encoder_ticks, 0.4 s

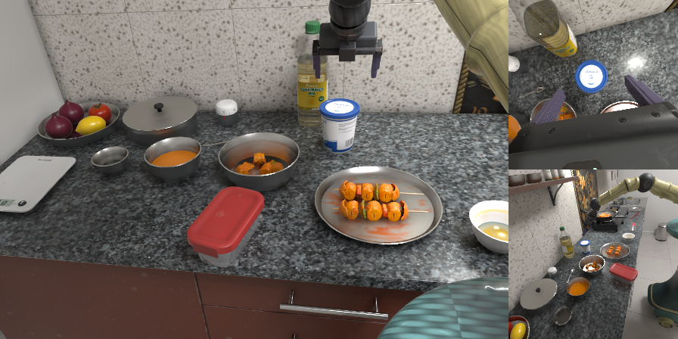R joints -20 59 -2 54 -10 43 26, 774 221 214, 44 0 -90, 1 -100 0, 110. Torso joints 824. Camera -146 234 583, 81 19 -56, 18 -98 -8
1816,2721,2030,2658,1929,2537,2339,110,824

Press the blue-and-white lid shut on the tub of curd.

done
